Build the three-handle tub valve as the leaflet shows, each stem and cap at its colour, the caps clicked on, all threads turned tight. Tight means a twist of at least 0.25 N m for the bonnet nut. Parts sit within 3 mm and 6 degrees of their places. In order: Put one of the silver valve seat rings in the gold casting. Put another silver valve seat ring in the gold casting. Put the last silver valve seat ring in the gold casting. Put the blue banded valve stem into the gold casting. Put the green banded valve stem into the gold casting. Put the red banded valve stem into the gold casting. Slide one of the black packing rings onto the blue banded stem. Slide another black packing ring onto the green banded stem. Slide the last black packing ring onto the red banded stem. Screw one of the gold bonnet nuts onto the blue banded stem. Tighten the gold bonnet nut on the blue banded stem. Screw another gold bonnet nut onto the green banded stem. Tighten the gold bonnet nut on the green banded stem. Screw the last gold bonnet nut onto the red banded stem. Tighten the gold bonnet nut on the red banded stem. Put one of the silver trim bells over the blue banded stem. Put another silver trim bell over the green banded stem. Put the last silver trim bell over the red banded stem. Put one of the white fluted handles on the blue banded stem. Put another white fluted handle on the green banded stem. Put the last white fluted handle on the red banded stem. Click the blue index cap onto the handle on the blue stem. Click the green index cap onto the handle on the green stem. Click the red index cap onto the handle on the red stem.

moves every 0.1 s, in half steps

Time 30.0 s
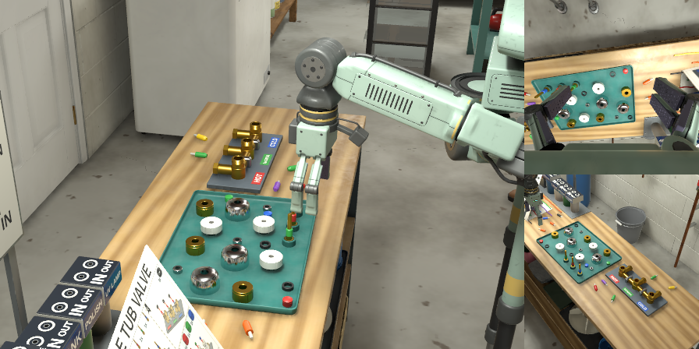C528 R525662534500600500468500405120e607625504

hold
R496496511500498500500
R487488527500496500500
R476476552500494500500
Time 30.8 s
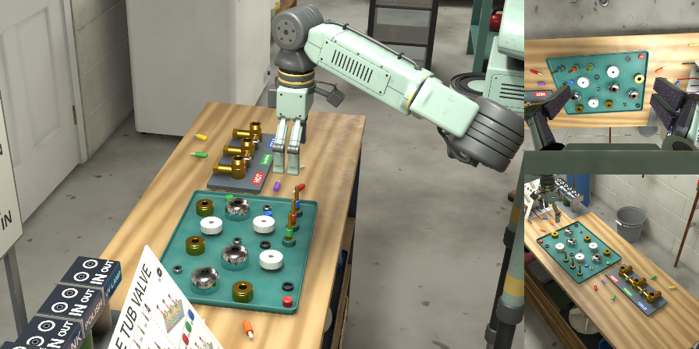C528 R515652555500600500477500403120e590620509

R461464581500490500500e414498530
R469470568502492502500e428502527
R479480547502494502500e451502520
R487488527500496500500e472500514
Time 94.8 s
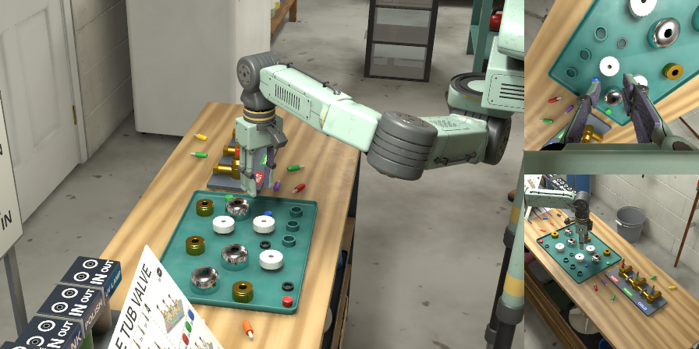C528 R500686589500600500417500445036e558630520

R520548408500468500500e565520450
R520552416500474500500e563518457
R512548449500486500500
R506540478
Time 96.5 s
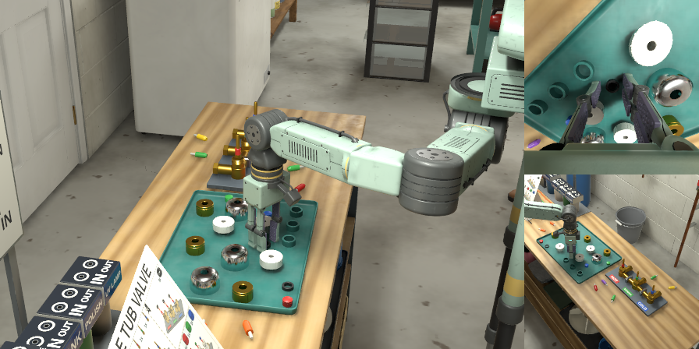C528 R504710572500600500428500431036e569641510

hold
R500500500500500500482
hold
hold
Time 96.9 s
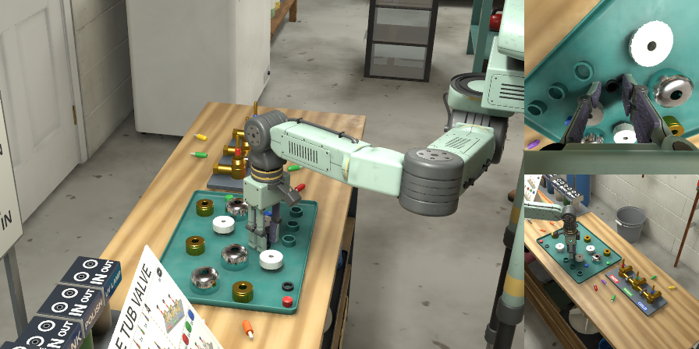C528 R504710572500600500428500431031e569641510

hold
hold
hold
hold
R500500500500500500496
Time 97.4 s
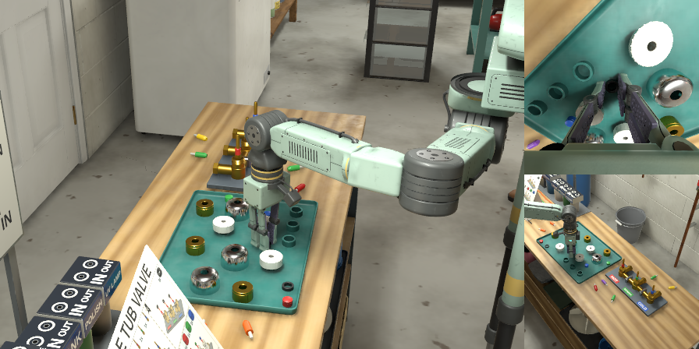C528 R504710572500600500428500431021e569641510

hold
hold
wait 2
R500476500
R498450502
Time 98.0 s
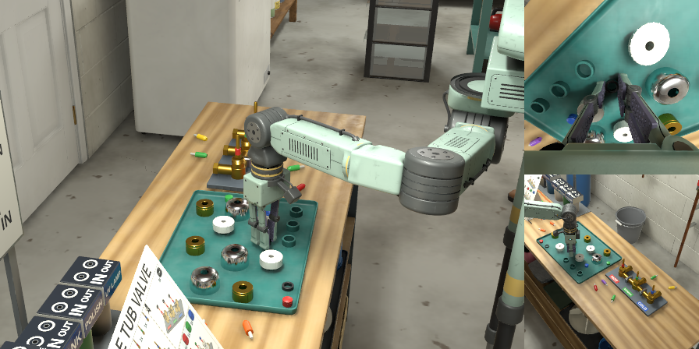C528 R504707572500600500428500431020e570641510

R498426509e498460511
R498414523e493452516
R499422553e473454528
R497442584e449466541
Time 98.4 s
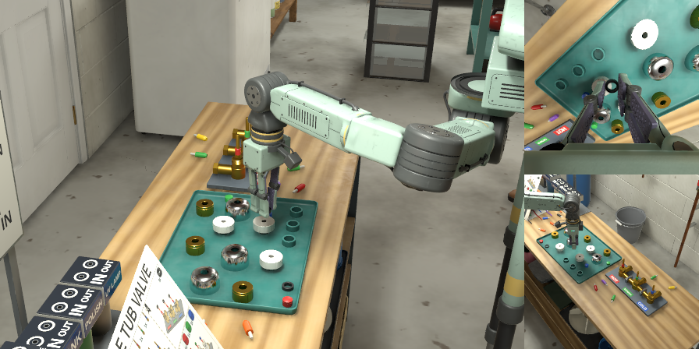C528 R504691580500600500428500431020e568632513

R495454605e435466554
R495458607e435468560
R496460609e436470566
R494462609e432492567
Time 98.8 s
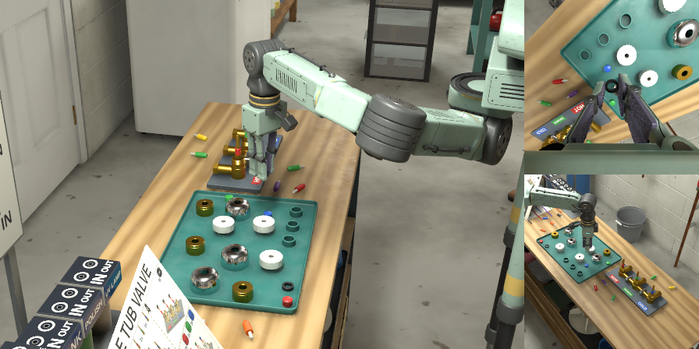C528 R503682602500600499428500431020e554625525

R494464611e427508572
R494468611
R494474613
R494482613e449482592
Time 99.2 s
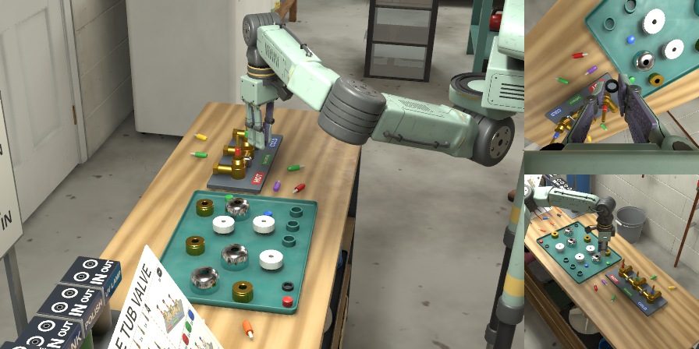C528 R502675626500600500428500431020e540625542

R493488618e454482597
R493494618e459490598
R495498615e463496599
R495502615e468500602
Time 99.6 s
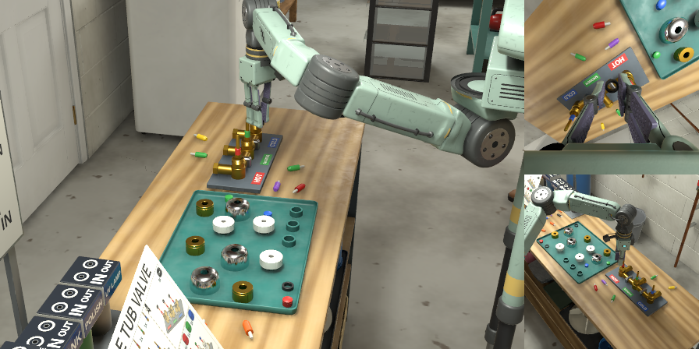C528 R500674651501600499428500431020e531622563

R495502615e474502605
R495504615e481506608
R493504618e486508613
R492502614e494510611
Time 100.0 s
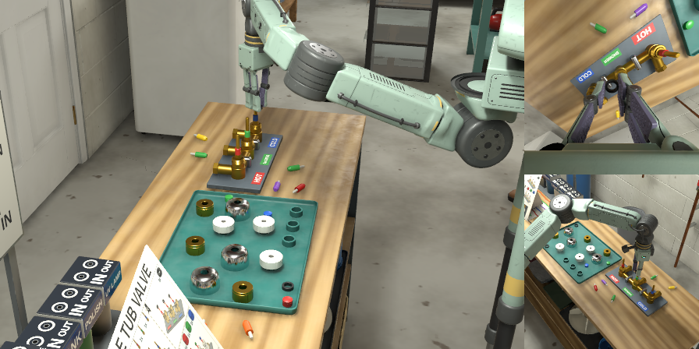C528 R500675672501600499428500431020e526623586

R494502609e501512608
R495504595e507514596
R495508568e508510568
R496512542e504510542
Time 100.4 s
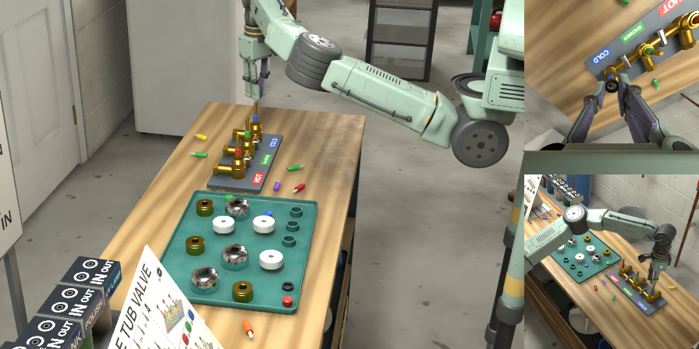C528 R499675692501600499428500431020e527626607

R495510517
hold
hold
hold
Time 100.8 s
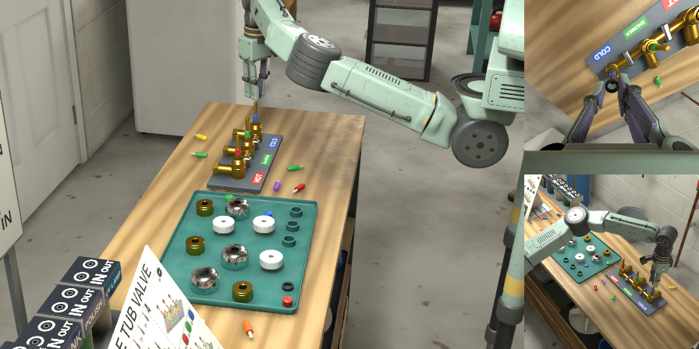C528 R498677694500600500428500431020e528627609

hold
R498518498
R498536498
R498552498
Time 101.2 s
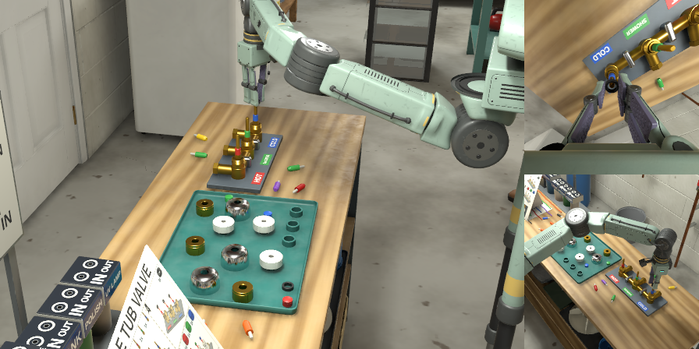C528 R498680694500600500428500431020e527629609

R500552500
R500552500
R500546500e495514495
R500536500
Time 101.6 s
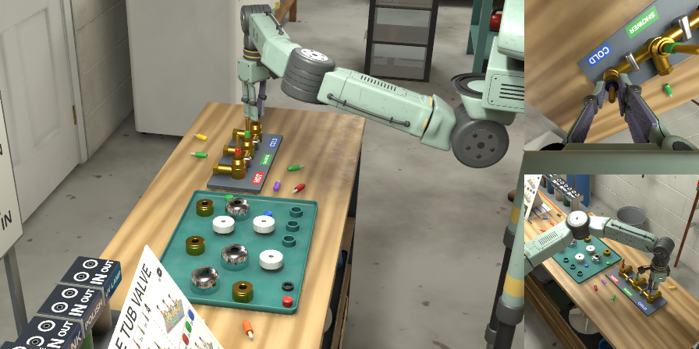C528 R498692694500600500428500431020e525634608

R500524500
R500512500
hold
R500500500
hold
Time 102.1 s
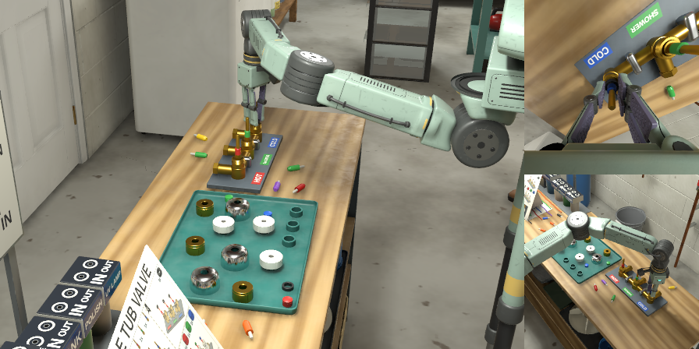C528 R498694694500600500428500431020e525635607

R500500500500500500510
hold
hold
hold
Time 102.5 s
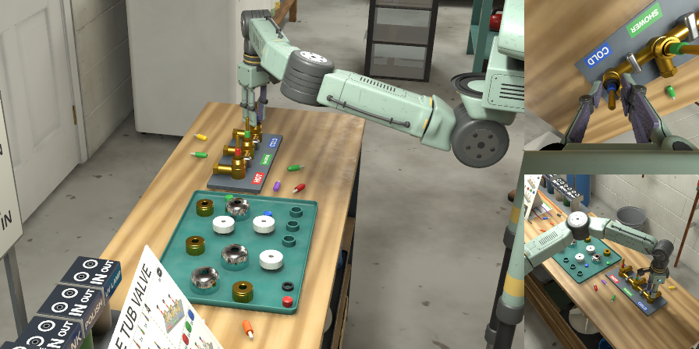C528 R498694694500600500428500431031e525635607

hold
hold
R500478500500500500505
R500452500
R500422500
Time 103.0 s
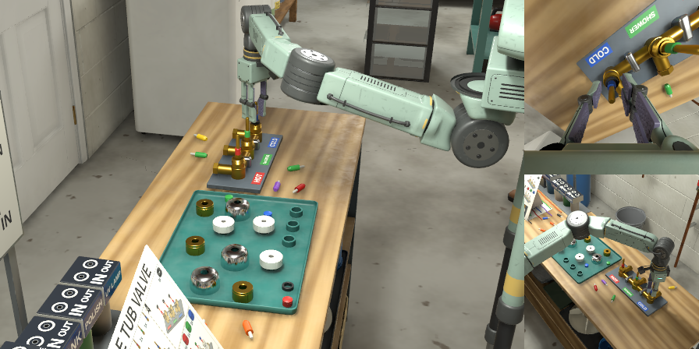C528 R498690694500600500428500431036e525633608

R499410496500498500500e514456509
R502418479e512454487
R505442456498496500500
R509472425498494500500
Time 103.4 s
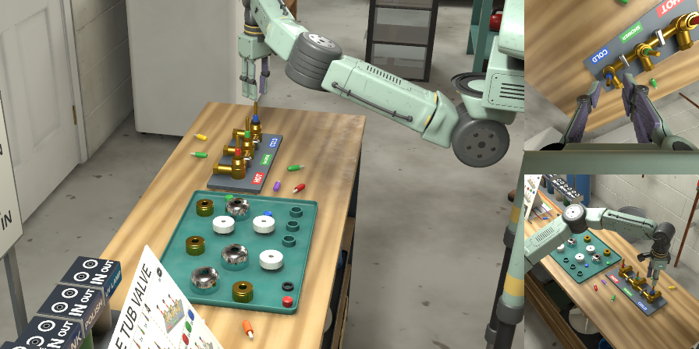C528 R498675691500600500429500430036e527625605

R510492400500494500500e495482397
R511500385500494498500e500486382
R511502383500494498500e509488382
R513502385500494498500e508508386
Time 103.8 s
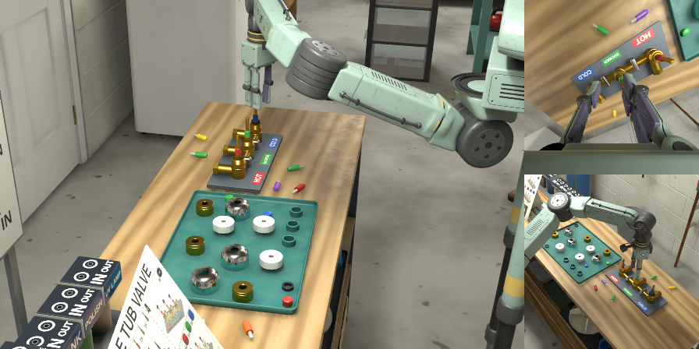C528 R501672667499600500432500426036e527621581

R513502385500492498500e508524390
R511502383500492498500
R511502385498492498500
R513504383498494498500e539506398
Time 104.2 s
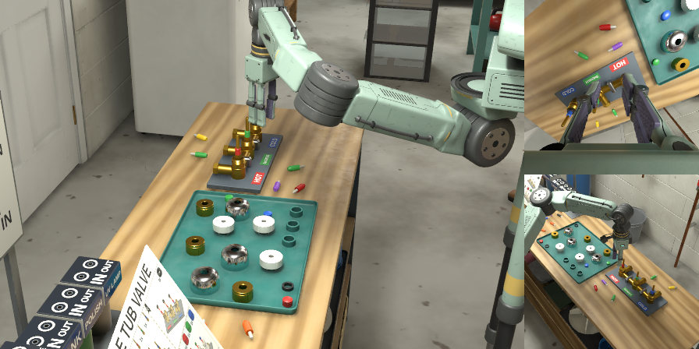C528 R503672647499600501436500423036e531625558

R513506383500494498500e547508399
R511510385500494498500e550512404
R511514385500492498500e555516407
R512520389498494498500e560514414
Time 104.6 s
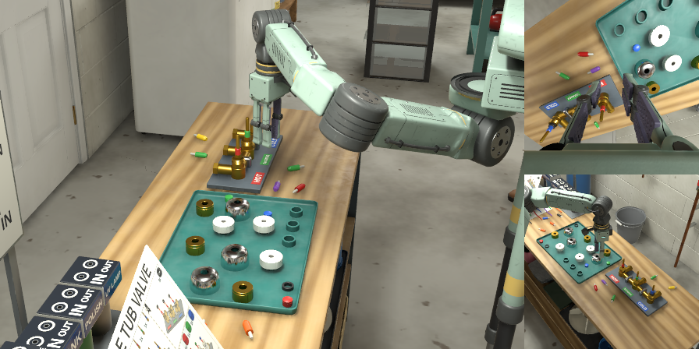C528 R506674620499600501440500420036e542627537

R512524387498494498500e569510417
R511526385498494498500e574512420
R512526389500492498500e573518428
R512528387500492498500e576526432
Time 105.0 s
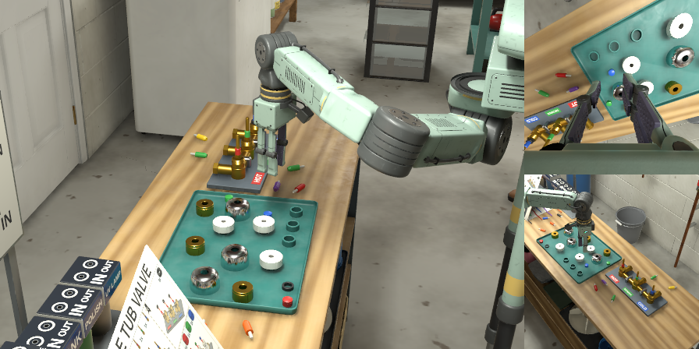C528 R509680596500600500444500417036e557630520

R512526389500494500500e578528439
R512526389498494500500e579528445
R513526391498494500500e576528454
R512526387498492498500e577528458
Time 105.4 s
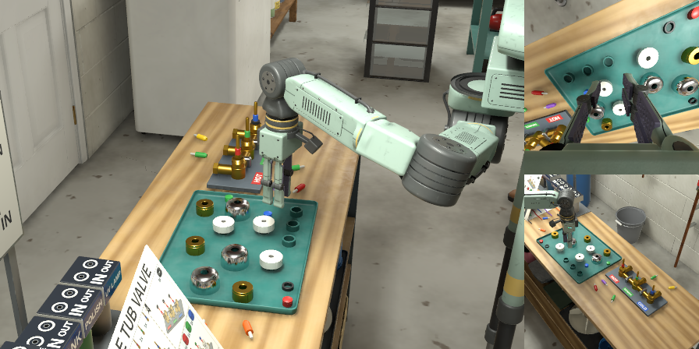C528 R511685573499600500448500414036e574637508

R512526387500492498500e576528464
R512526389500494500500e576526470
R511526394498494500500e571526476
R512530398e563526481
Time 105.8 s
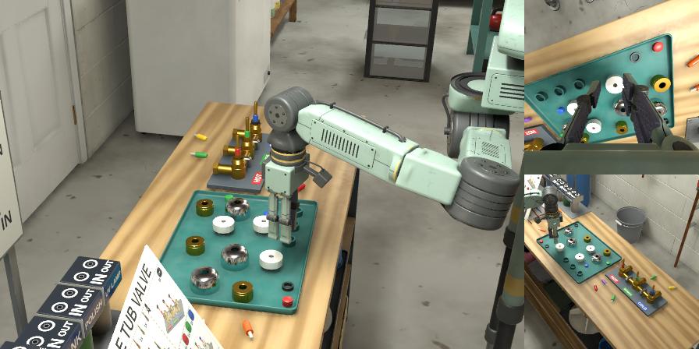C528 R514691549500600500453500412036e590643502

R509534413e547522489
R507538442
R502536471
R501524494
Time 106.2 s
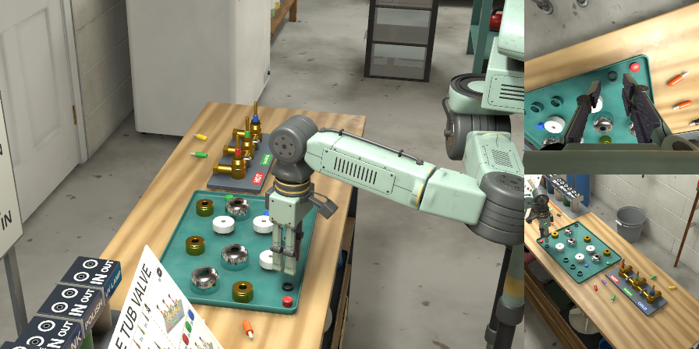C528 R515698536500600500453500412036e597648500

hold
hold
hold
hold
R498514500
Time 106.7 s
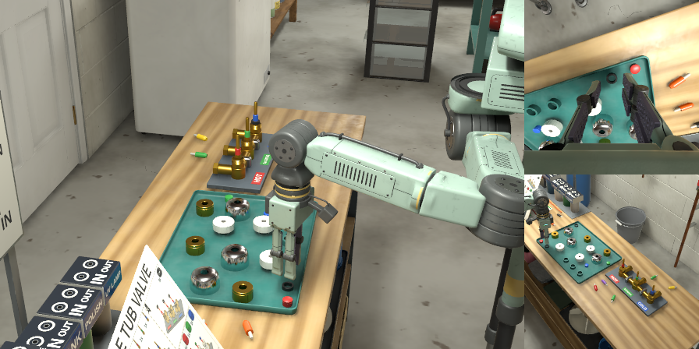C528 R515699536500600500453500412036e597649500

R498528500
R498538502
R498540502
R500534500e500510500
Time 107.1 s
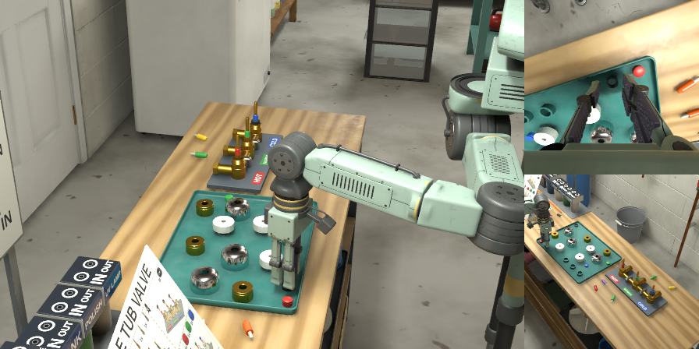C528 R515705536500600500453500412036e597653499

R500524500
R500512500
R500504500
hold
